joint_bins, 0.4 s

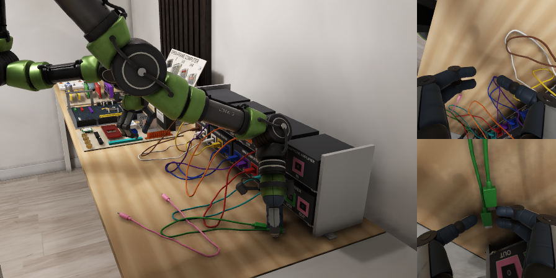R joints 7 30 37 -38 -84 -51, 575 -356 780, 8 -6 -99, 55 83 0, 28, tips 0 -23 129, 12 23 130, -12 22 131. L joints -31 -16 115 -34 -77 -118, 382 111 896, 2 -3 -100, 87 49 0, 32, tips 0 25 130, 12 -24 131, -12 -24 131. Torso joints 737. Base. Camera 114 -978 1305, 39 85 -36, 91 -42 0

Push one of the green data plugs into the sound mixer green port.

127 120 144 126 125 129 58 128 128 129 128 127 129 128 128 128 128 128 128 128 128 128 65 128 128 128 128 128 128 128 128 128 128 128 128 128
